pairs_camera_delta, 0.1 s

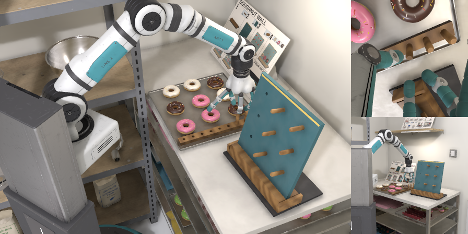R 242 -43 1607, 4 76 65, 55 53 -64, 38, tips 0 -27 147, 113 -37 129, 16 21 147, -16 22 146, -113 -37 129. Base. Camera 1146, -3 -75 -66

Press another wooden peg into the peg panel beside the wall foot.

position x=+1 y=+9 z=+10 rotation rx=+0.5 ry=+0.3 rz=+0.2 grip=+1 thumb thumb_x=+0 thumb_y=+0 thumb_z=+0 index index_x=-1 index_y=+0 index_z=+1 middle middle_x=+0 middle_y=+0 middle_z=+0 ring ring_x=+0 ring_y=+0 ring_z=+0 little little_x=+0 little_y=+0 little_z=+0 | base forward=+0 left=+0 turn_left=+0.0
